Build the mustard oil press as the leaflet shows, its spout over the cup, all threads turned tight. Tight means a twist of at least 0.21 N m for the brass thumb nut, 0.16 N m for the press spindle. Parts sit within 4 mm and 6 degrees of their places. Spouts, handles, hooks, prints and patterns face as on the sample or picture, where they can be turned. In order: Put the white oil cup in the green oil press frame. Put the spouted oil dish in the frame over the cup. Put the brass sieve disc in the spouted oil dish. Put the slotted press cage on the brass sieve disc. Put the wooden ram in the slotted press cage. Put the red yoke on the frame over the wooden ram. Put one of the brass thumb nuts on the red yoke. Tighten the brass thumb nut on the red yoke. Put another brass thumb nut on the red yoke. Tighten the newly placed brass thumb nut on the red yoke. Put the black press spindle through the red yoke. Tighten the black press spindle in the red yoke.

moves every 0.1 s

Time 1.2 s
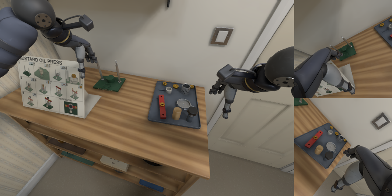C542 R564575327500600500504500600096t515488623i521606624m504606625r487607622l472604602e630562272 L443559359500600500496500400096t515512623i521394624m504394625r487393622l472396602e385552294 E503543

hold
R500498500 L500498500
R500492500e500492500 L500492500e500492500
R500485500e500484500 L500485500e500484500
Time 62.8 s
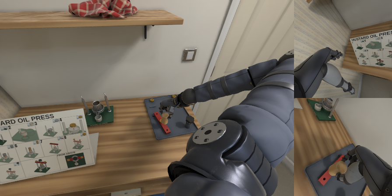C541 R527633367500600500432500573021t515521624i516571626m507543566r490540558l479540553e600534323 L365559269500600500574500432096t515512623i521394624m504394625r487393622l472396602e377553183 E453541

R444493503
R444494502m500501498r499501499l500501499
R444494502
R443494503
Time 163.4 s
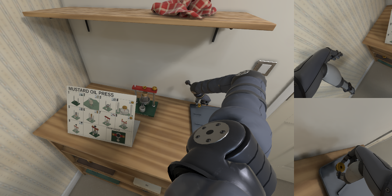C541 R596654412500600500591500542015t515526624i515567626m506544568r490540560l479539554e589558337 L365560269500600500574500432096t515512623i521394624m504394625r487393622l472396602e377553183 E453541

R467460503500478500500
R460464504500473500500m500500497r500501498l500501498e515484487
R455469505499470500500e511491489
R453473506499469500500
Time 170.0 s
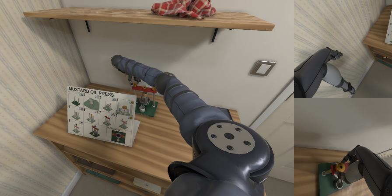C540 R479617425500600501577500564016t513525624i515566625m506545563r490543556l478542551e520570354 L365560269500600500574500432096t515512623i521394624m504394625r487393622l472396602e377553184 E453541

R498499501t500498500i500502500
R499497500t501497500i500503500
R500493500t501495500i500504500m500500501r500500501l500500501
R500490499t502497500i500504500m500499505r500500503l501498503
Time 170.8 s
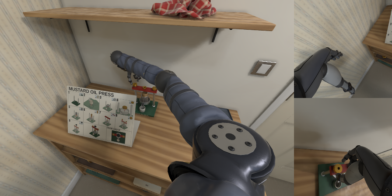C541 R479612425500600500577500564023t514520624i515573625m506543572r490541562l478540556e520568354 L365560269500600500574500432096t515512623i521394624m504394625r487393622l472396602e377553183 E453541

Rm500500502r500500502
Rm500500502r500500502
Rr500500502l501500501
Rt500495501i501506501m499501507l501500501
Rt500484502i502516502m499506525r500499501
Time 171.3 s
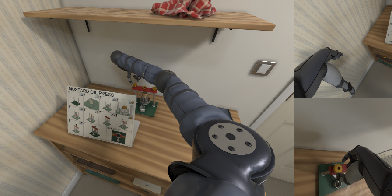C541 R479612425500600500577500564024t515520625i515575626m506543576r490541565l479539559e520568354 L365560269500600500574500432096t515512623i521394624m504394625r487393622l472396602e377553183 E453541

Rt500474500i505526500m498530544l500500501
Rt501474497i506525497m496551541
Rt501482497i507515497m500553524
Rm503532505
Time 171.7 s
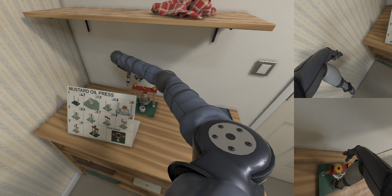C541 R479613425500600500577500564091t515491624i521602625m503590625r490540566l479539560e520568354 L365560269500600500574500432096t515512623i521394624m504394625r487393622l472396602e377553183 E453541

Rt500497499m503516500
hold
hold
hold
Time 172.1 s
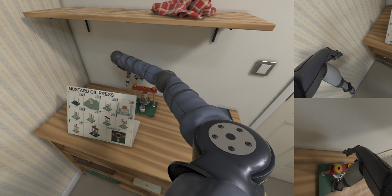C541 R479613425500600500577500564096t515488623i524605624m506606625r490540566l479539560e520568354 L365560269500600500574500432096t515512623i521394624m504394625r487393622l472396602e377553183 E453541

R500499500500491500500t500511502i500494501m500494500
R500499501500479500500t500518502i500488501m500488500
R501500501500465500500i500487500m500488500
R501501500500455500500t500511500i500489500m501488500e552500502
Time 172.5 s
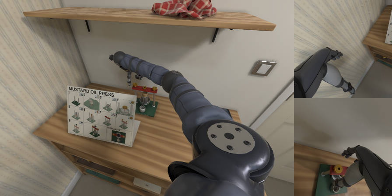C541 R479612425500600500556500583076t515503625i524593626m506595625r490540566l479539560e530569356 L365560269500600500574500432096t515512623i521394624m504394625r487393622l472396602e378553183 E453541

R501500499500450501500t500511500i500489500m501488500
R501500499499448501500t500513500i500488500m500488500
R500500500500448500500t500512500i500489500m500488500
R499499500500449501500t500499500i500497500m500495500
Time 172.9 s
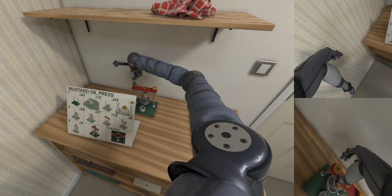C541 R479613425501600500485500599048t515517625i524579626m506580625r490540566l479539560e549568355 L365560269500600500574500432096t515512623i521394624m504394625r487393622l472396602e377553183 E453541

R500500500500452501500t500508499i500496500m500495499r500500499l500500499
R501499501500455501500t500501500i500496500m500496500r500500501l500499500
R500500501500457501500t500504500i500495500m500495500r500500501
R500500500500458501500t501512498i499492499m500493499r500500499l501500499
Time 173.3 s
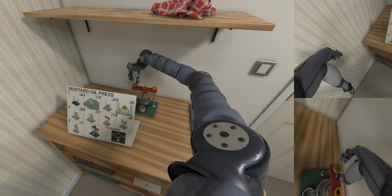C541 R479612425501600500427501568039t515520625i524574626m506574625r490540566l478539559e554569354 L365560269500600500574500432096t515512623i521394624m504394625r487393622l472396602e377553183 E453541

R500500500500459501500t500501500i500499500m500499500r499500500l501500500
R500500500500462500500
R499500500500466500500m500502501r500500501l500500501
R499500500500469500500
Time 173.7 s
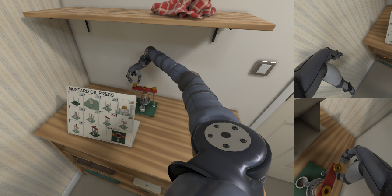C541 R479613425500600500403500525035t515523624i524573625m506573625r490540566l479539559e542569355 L365560269500600500574500432096t515512623i521394624m504394625r487393622l472396602e377553183 E453541

R499503499501479500500
R500508499501491500500
R502511500
R502510500
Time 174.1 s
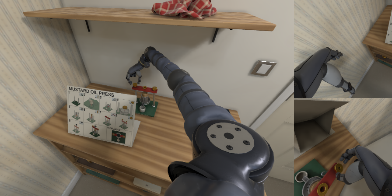C541 R479615425500600500400500501037t515521625i524573626m506573626r490540566l479539560e533568356 L365560269500600500574500432096t515512623i521394624m504394625r487393622l472396602e378553183 E453541

R501508500
R500505500
R500502500
hold
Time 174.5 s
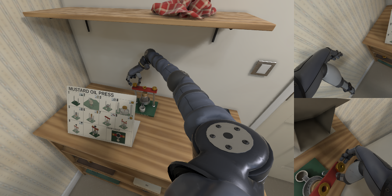C541 R479618425500600500400500501037t515521625i524573626m506573626r490540566l479539560e533569356 L365560269500600500574500432096t515512623i521394624m504394625r487393622l472396602e377553183 E453541

hold
hold
R500500500t500506500i500495500m500494500
R500500500500501500500
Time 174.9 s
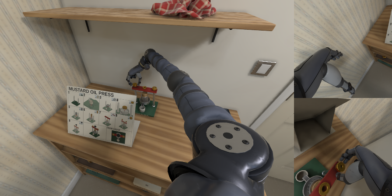C541 R479618425500600500400500501035t515522625i524572626m506572626r490540566l479539560e533569356 L365560269500600500574500432096t515512623i521394624m504394625r487393622l472396602e377553183 E453541

Rt500506500i500494500m500494500
R500500500500501500500t500502500i500499500m500499500
R499500500500502500500t500509498i499497499m500497499r500500499l500500499
R500500500500505500500t501518495i499492498m499493497r500500497l500500497
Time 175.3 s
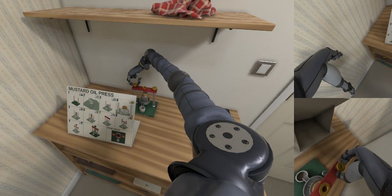C541 R479618425500600500400500503027t515525625i524568626m506567626r490540566l479539560e534569356 L365560269500600500574500432096t515512623i521394624m504394625r487393622l472396602e377553183 E453541

R500500500500513500500t502526491i499488496m499489495l501500497e524503500
R499499500500521500500r500500497
R499499500500531500500t503526491i498487496m500489496r500500497l501501497
R499499500500538500500r500500497
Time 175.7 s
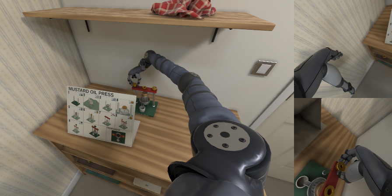C541 R479618425501600500403501525023t514528624i524566625m506565624r490540563l479539557e546570355 L365560269500600500574500432096t515512623i521394624m504394625r487393622l472396602e377553183 E453541

R499499500500541501500r500500497l500500498
R499499500500541501500t504525492m500490497r500500497l500500498
R498500500500541500500t503523492i498489497m500491497l500500498e505504498
R498500501500544500500t504522493i498490498m500492497r500501498l500501498e494511499
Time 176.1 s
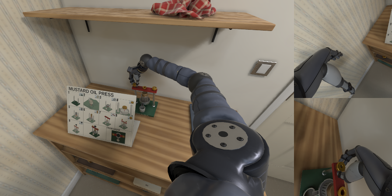C541 R479618425500600500439501579023t514527624i524566625m506565625r490540559l479540553e554570353 L365560269500600500574500432096t515512623i521394624m504394625r487393622l472396602e377553183 E453541

R499500501500548500500t504519494i498492498m500493497r500501498
R499500501500551500500t504518495m500494498l500501499
R498500501500552499500t504516495i499493498m500495498r499501499l500501499
R499500501500553499500
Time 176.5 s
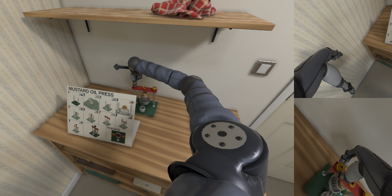C540 R479618425499600500505500600024t514526624i524566625m506565625r490541557l478541551e545574354 L365559269500600500574500432096t515512623i521394624m504394625r487393622l472396602e377553184 E453541

R499500501500553499500r499501499
R499500501500551499500t505521494i498493498m500494498r500502499e443494500
R499500501499549499500t506525492i498491497m500492497
R499499501499537499500t507526491i498490497
